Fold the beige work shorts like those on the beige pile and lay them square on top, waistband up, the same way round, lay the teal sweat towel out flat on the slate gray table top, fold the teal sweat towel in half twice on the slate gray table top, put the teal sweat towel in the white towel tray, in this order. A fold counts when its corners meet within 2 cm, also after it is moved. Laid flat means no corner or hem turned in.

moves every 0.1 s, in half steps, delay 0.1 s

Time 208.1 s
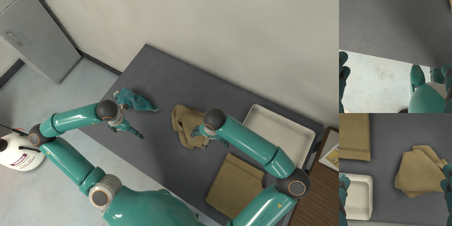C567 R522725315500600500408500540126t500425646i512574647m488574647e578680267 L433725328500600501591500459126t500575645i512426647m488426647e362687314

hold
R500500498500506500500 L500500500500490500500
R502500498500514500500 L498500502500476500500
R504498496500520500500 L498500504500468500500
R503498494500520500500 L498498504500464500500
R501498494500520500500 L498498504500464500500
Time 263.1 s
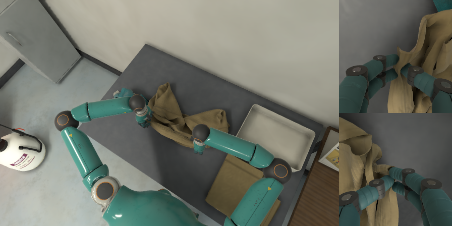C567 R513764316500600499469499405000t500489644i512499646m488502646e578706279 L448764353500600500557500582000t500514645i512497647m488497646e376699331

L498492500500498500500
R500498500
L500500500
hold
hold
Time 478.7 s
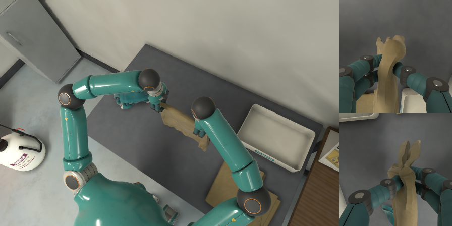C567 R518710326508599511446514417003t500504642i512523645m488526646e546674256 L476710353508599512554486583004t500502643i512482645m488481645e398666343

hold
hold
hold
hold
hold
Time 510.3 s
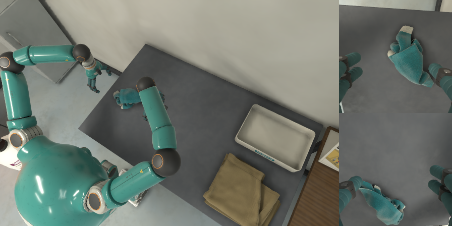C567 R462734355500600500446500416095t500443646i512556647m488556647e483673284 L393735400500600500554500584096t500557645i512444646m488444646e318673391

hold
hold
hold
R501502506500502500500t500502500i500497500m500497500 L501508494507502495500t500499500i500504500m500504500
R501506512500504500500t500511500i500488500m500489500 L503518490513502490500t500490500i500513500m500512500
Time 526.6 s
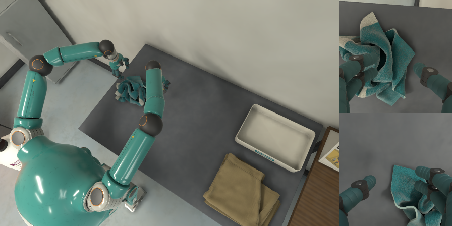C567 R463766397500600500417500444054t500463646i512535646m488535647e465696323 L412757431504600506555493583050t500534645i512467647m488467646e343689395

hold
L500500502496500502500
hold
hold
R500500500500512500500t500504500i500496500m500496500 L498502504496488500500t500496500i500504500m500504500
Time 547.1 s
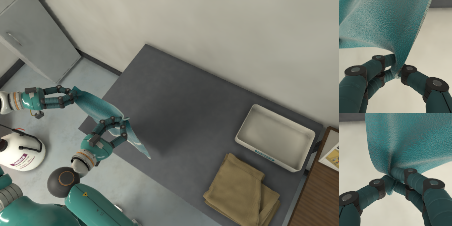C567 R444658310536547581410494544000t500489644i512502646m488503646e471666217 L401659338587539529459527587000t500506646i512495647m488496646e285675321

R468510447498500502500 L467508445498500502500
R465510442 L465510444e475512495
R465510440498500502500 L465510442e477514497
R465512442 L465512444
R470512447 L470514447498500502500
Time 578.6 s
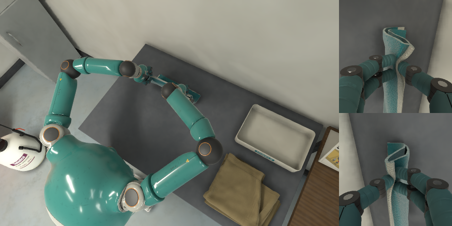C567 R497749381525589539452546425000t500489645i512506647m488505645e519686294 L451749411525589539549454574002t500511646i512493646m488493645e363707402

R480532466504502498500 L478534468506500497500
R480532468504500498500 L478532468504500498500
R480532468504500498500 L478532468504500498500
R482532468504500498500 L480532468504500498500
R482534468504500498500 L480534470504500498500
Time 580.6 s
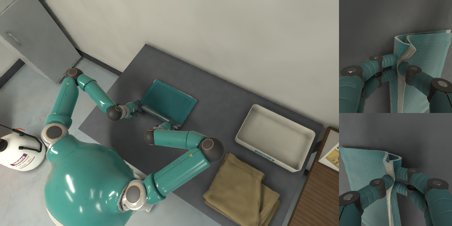C567 R477783350532581549456558431000t500489645i512506647m488504645e522702299 L431782380532581549545442568001t500512646i512493646m488493645e359728403

R477516493e425400563 L493512489
R499504494502500498500e404372555 L493508493500500498500
R513498492500502498500e440420521
hold
R504502498498502500500
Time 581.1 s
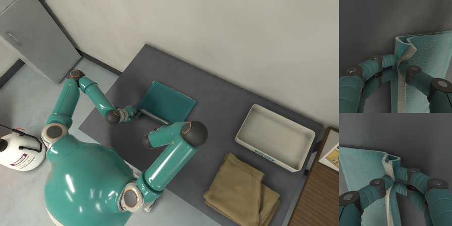C567 R475785348531581550457559432000t500489645i512506646m488504645e507682309 L429785378532581549544442568001t500512646i512493646m488493645e359729403

hold
hold
R500500498498500500500t500528483i500478488m500482490 Lt500469481i500521489m500519490
R500500496498500502500t500515491i500491494m500495496 L500500498498500502500t500483490i500508495m500507496
R498500496496500502500t500493499i500512500m500514501 L498500496496500502500t500506498i500488500m500488501
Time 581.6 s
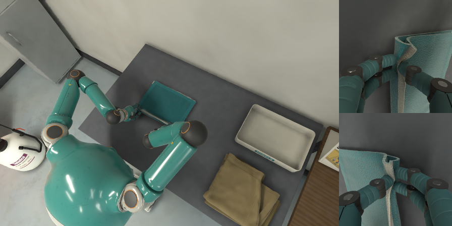C567 R476785348532581549456558431000t500489645i512506647m488504645e506682309 L430785378532581549544442568001t500512646i512493646m488493645e359729403

R498500496496500502500t500480500i500523500m500525501 L495500495496500502500t500519500i500477501m500477502
R498500496496500502500t500477501i500525500m500527502 L495500495496500502500t500522500i500476501m500476502
R495500495496500502500m500518501e492490501 L497500492496500502500
R493500493496500502500t500493500i500508500m500507500e477476507 L497500492496500502500t500507500i500493500m500493500
R495500493496500502500t500499500m500501500e465466510 L495500493494500503500t500501500i500499500e502492500
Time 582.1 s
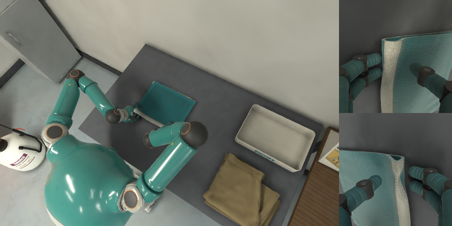C567 R475785346529584546455554429045t500468645i512530646m488531646e504679308 L429785376530584546546445570046t500532645i512469646m488469647e359729403

R495500491495500505500 L493500491493500505500
R493498489493500505500i500499500 L493500489493500505500t500499500
R488502487491500507500e468470504 L492502487491500505500
R486500485491500507500e433444512 L490500485491500507500
R486500484491498505500e404436519 L486498484491500507500
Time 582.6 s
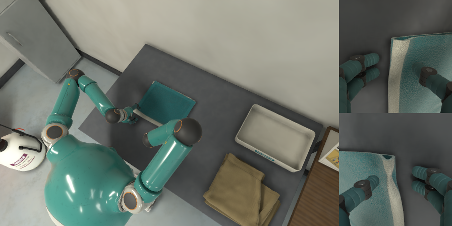C567 R473785343526588541452548427045t500468645i512531646m488531646e499673309 L427785373527588540548452573046t500532645i512469646m488469646e359728403

R490500481489500505500e397440516 L488500481491500505500
R494498483489502505500e434460504 L490500483491500505500
R492498487491502505500e477482495 L492500485491500507500
R495500491491500505500e501492492 L495500491491500507500
R497500494491498507500e509494489 L497500494491500505500
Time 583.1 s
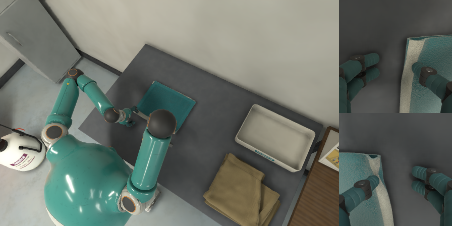C567 R470785339522592532450539423045t500468645i512531646m488531646e481661311 L424785369521592532551461577046t500532645i512469646m488469646e359727403

R500494498493500505500e510490485 L498492498493500505500
R500486500493500505500e510488479 L500486500493500505500
R500476502493500505500e508480469 L502476502495500505500
R502466504495500505500e510476463 L502468504494500503500
R502466504495500505500e510478463 L503466506494500503500
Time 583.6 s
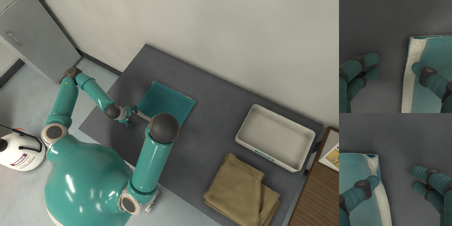C567 R469781338516596525448530420045t500468645i512531646m488531646e484656304 L423781368516595525552470580046t500532645i512469646m488469646e358723404

R502468504494502503500e512482466 L503466506493500505500
R503472506494508503500e519492472 L507470509495508505500
R503472510495516505500e529500474 L512474517496516504500
R501474510495520507500e536508478 L519476524495520505500
R501476512495520505500e538514481 L526474533495520505500
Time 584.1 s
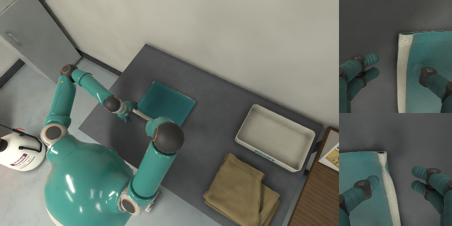C567 R470773340514597519441524423045t500468645i512531646m488531646e490655296 L425773371514597519560477577046t500532645i512469646m488469646e356717404

R502476516495518505500e537518486 L533474540496518504500
R502474518495518505500e535520488 L537474544496518504500
R502474518496520504500e531520492 L540474546495520505500
R502478518496520504500e530522497 L538478548495520505500
R502478520497520506500e526522499 L540478550496520504500
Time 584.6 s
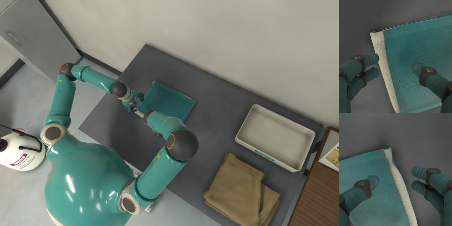C567 R470766344512598512427517434045t500468645i512531646m488531646e499660293 L435766382512599511574483565046t500532645i512469646m488469646e359714404

R502480520495520507500e522522501 L540480548496520504500
R502482518495520505500e521522504 L535482542496520504500
R502486514496520504500e521524506 L531484539496520504500
R501486512496520504500e519522506 L526486531496520504500
R501490510496518504500e517522506 L519490522496518504500
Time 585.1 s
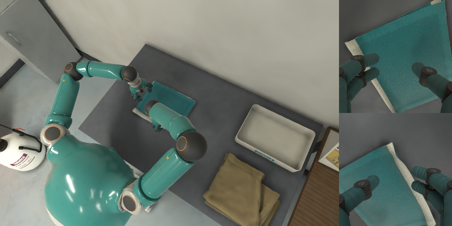C567 R471761349509599506415511449045t500468645i512531646m488531646e505666294 L445760394509599506586489551046t500532645i512469646m488469646e366712403

R500496504496510502500e510514503 L510496513498510502500
hold
hold
hold
R496502504500512500500t500495500i500505500m500505500e505510507 L511502505500512500500t500504500i500495500m500495500
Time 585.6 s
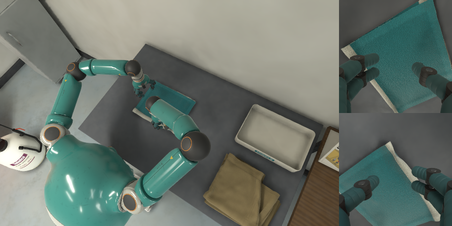C567 R471760349508600503411508455045t500468645i512531646m488531646e506668294 L446759396508600504589491545046t500532645i512469646m488469646e368712402

R491502509500524502500t500490500i500510500m500510500 L521502510500526502500t500510500i500490500m500490500
R487504514500530504500e498512518 L530504515498530504500t500509500m500491500
R484504516500530504500 L534504518498528502500
R484504518500530502500 L539504520500528502500
R482504518500528502500 L541506519500530502500
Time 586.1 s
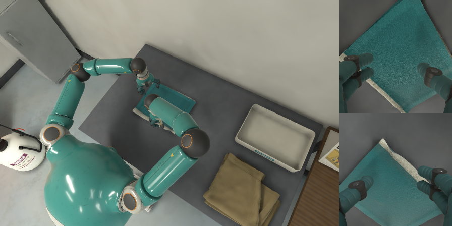C567 R468760352506600502404507474063t500459645i512539646m488539646e506670298 L453760399506600502596493526063t500541645i512461646m488461647e374713401

R482506518500528502500 L542506517500530502500
R482506518498530502500 L542506517500528502500
R484506518498530504500e480496518 L538506514500528502500
R486506518500528504500e482496516 L531506510500528502500
R486506518502524502500 L529506505500526502500
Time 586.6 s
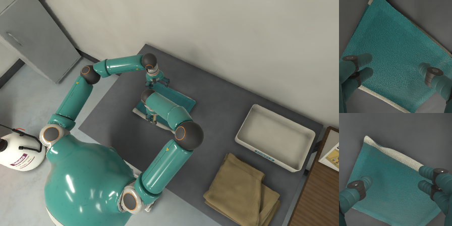C567 R463762357504600499400504501064t500458645i512540646m488540646e501670304 L464762404504600500600496499064t500541645i512460646m488460646e387713396

R488508516502522502500 L527508503500524500500
R490512515500522502500 L526512501500522500500
R490512517500522502500 L526512501502520502500
R488514519500520502500 L524514499502520502500
R490514517500520502500 L522514497500522500500
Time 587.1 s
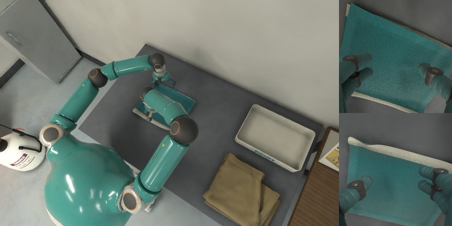C567 R460764362502600500403502524064t500458645i512540646m488540646e498671309 L471764404502600499597498476064t500541645i512460646m488460646e396714391

R490514517500522500500 L522514499500522500500
R492514517502522500500e482502516 L522514499500520502500
R492512515502520502500e485500512 L520512498502520502500
R493510513500520502500 L516510498502522500500
R495510511500520502500 L514508498500522500500
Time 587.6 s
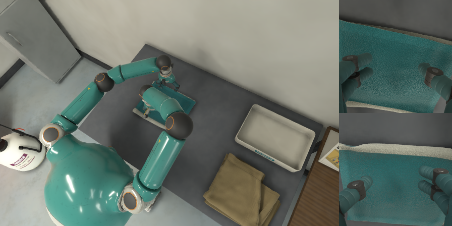C567 R457768367501600500410501544064t500458645i512540646m488540646e493673314 L477768404500600500589500455064t500541645i512460646m488460646e405716386

R495508509502520502500 L510508499500518502500
L506504499500512500500
R500500500500504500500 L502502500500504500500
R500500500
hold
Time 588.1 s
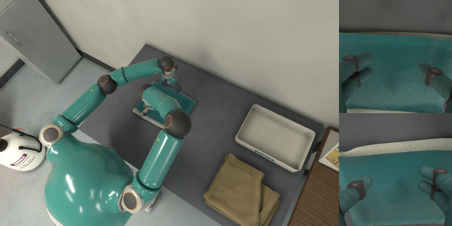C567 R456770368500600500416500554064t500458645i512540646m488540646e493673315 L479770404500600500584500445064t500541645i512460646m488460646e407716383

R500502500
R500508500 L500508500
R498516502 L498516498
R498522504 L496524498
R498528504 L496526498
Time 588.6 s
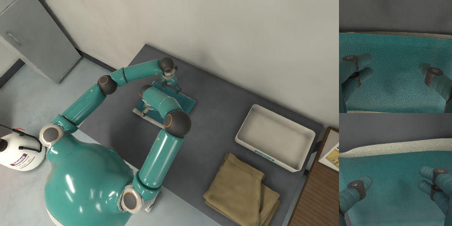C567 R456772368500600500416500554065t500458645i512540646m488540646e492674316 L479772403500600500584500445064t500541645i512460646m488460646e407717384

R498532504e493512513 L498530498
R498532504e490512515 L498532498
R498532504 L496532496
R498530502 L496532498
R498526502 L498530500
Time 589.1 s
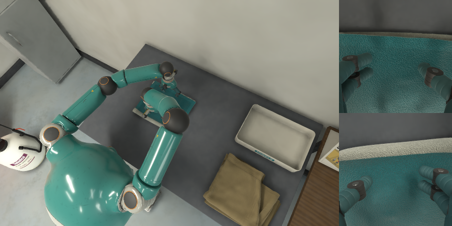C567 R456782370500600500416500554065t500458645i512540646m488540646e491679320 L478781403500600500584500445064t500541645i512460646m488460646e405722385

R498522502 L500522498
R500520500 L498518498
R500516500 L500516500
R500514500 L500514500
R500514500 L500514500
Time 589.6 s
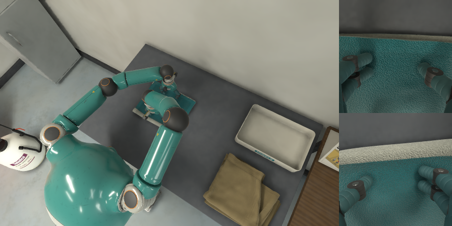C567 R455787370500600500416500554065t500458645i512540646m488540646e491682322 L478786403500600500584500445065t500541645i512460646m488460646e405725385

R500512500 L500512500
R500508500 L500510500
R502508500 Lt500501500
Ri500501501 Li500500501
hold
Rt500500501m500501501 L500510500
Rt500504501i500496501m500496501 Lt500496501i500504501m500504501
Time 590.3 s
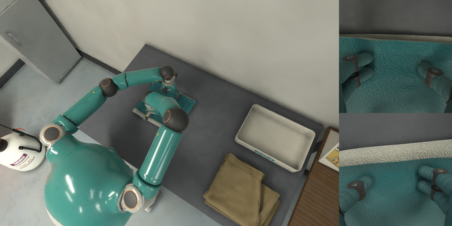C567 R455788370499600500416499554064t500458645i512540646m488540646e491683323 L478787403500600500584500445064t500541645i512460646m488460646e405726385

Rt500505500i500495500m500495500 Lt500495500i500505500m500505500
hold
Rt500505500i500495500m500495500 Lt500495500i500505500m500505500
Rt500505500i500495500m500495500 Lt500495500i500505500m500505500
Rt500505500 Lt500495500
Rt500505500i500495500m500495500 Lt500495500i500505500m500505500
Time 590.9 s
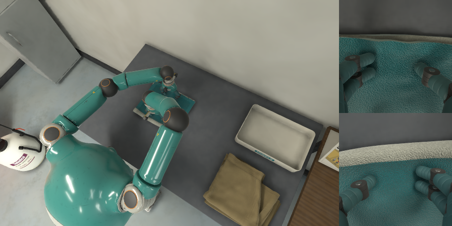C567 R455788370499600501416499554055t500464646i512536646m488536646e491683323 L478787403500600500584500445055t500536645i512463646m488464646e405726385

Rt500505500i500495500m500495500 Lt500495500i500505500m500505500
Rt500505500 Lt500495500
Rt500505500i500495500m500495500 Lt500495500i500505500m500505500
Rt500505500m500495500 Lt500495500
Rt500505500i500495500 Lt500495500i500504500m500505500
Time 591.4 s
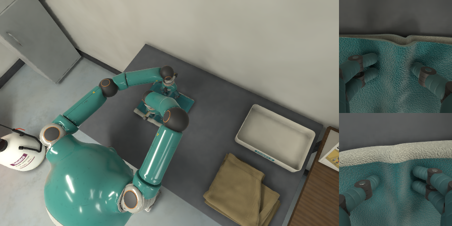C567 R455788370500600500416499554044t500470646i512531646m488531646e491683323 L478787403500600500584500445045t500530645i512468646m488468646e405726385

Rt500505500m500495500 Lt500495500i500504500
Rt500505500i500496500m500495500 Lt500495500i500504500m500504500
Rt500505500i500496500 Lt500495500m500504500
Rt500505500i500496500m500495500 Lt500495500i500504500m500504500
Rt500505500i500496500 Lt500495500m500504500
Rt500505500i500496501m500496501 Lt500495500i500504501m500504501
Rt500505500i500496501m500496501 Lt500495500i500504501m500504501
Rt500505500i500496500m500495500 Lt500495500m500504500
Rt500505500i500495500m500494500 Lt500495500i500505500m500506500
